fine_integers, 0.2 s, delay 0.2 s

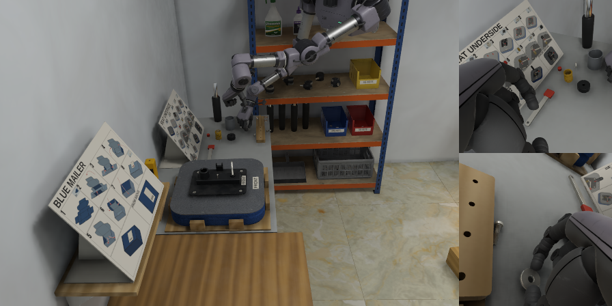R 426 -291 9, 0 1 -100, 86 51 0, 9, tips 16 28 108, 22 60 109, 5 44 64, -12 42 58, -27 39 53. L 627 22 340, -32 -5 -94, -44 89 10, 20, tips 16 -22 108, 23 -71 110, 5 -43 74, -11 -40 66, -27 -38 60. Base. Camera 1381 1563 1143, -35 -78 -52, -89 45 -7
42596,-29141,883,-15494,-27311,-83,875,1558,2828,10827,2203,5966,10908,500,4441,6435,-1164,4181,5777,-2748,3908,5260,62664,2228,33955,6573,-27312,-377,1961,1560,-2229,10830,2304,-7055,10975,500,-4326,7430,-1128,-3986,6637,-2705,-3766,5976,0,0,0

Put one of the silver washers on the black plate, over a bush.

44366,-29980,7503,-16584,-26671,-72,0,1646,3221,10698,2206,5662,10726,500,4468,6427,-1144,4120,5835,-2711,3851,5304,62661,2225,33954,6575,-27314,-378,1975,1568,-2237,10830,2313,-6983,10933,500,-4326,7461,-1121,-3977,6580,-2712,-3696,5917,9,3,1
